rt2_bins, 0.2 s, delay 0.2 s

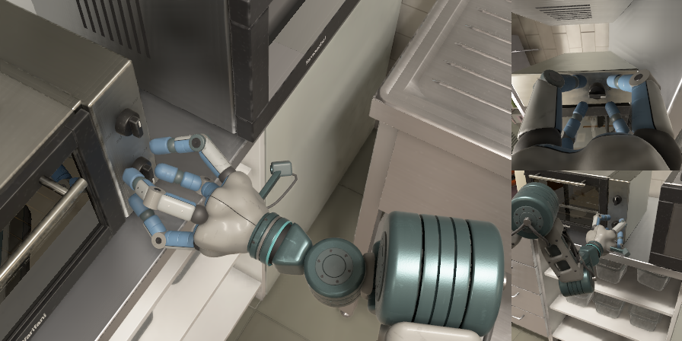R 285 -599 995, 63 -78 -1, 57 47 -68, 55, tips 0 -37 157, 37 0 157, 0 37 157, -37 0 157. Camera 316 -94 1751, -17 -52 -84, -94 34 -1

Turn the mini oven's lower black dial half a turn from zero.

0 117 141 130 134 134 128 168 128 128 128 128 128 128 128 128 128 128 128 128
